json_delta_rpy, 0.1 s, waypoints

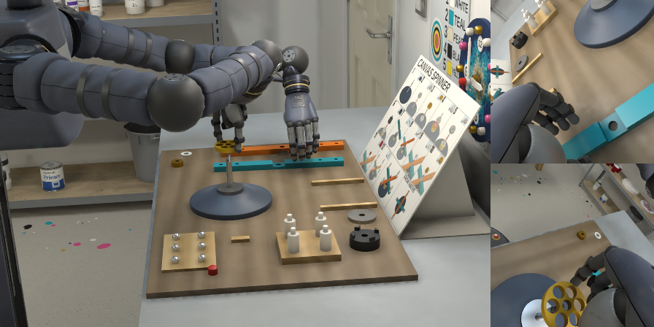R 444 -53 1003, -6 -3 -100, -51 86 0, 37, tips 15 9 124, 15 79 125, 7 45 63, -11 43 56, -22 42 51. L 610 142 900, 4 0 -100, 4 100 0, 40, tips 15 -19 124, 21 -74 126, 4 -74 125, -12 -75 122, -27 -77 109. Base. Camera 409 -1687 1569, 4 93 -35, 100 -6 -4

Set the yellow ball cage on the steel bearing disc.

{"right": {"position": {"x": -0.9, "y": 0.2, "z": -15.1}, "rotation": {"roll": 0.8, "pitch": -0.5, "yaw": 0.5}, "grip": 0.23, "thumb": {"thumb_x": 0.4, "thumb_y": 13.0, "thumb_z": -1.0}, "index": {"index_x": 1.1, "index_y": -11.9, "index_z": -1.6}, "middle": {"middle_x": 0.0, "middle_y": 0.0, "middle_z": -0.1}, "ring": {"ring_x": -0.2, "ring_y": 0.2, "ring_z": -0.3}, "little": {"little_x": 0.4, "little_y": 0.0, "little_z": -0.1}}, "left": {"position": {"x": -0.4, "y": -0.1, "z": 0.3}, "thumb": {"thumb_x": 0.1, "thumb_y": 0.3, "thumb_z": 0.0}, "index": {"index_x": 0.0, "index_y": -0.6, "index_z": 0.2}, "middle": {"middle_x": 0.0, "middle_y": -0.5, "middle_z": 0.1}, "ring": {"ring_x": 0.0, "ring_y": 0.2, "ring_z": 0.0}, "little": {"little_x": 0.1, "little_y": 0.2, "little_z": 0.0}}}
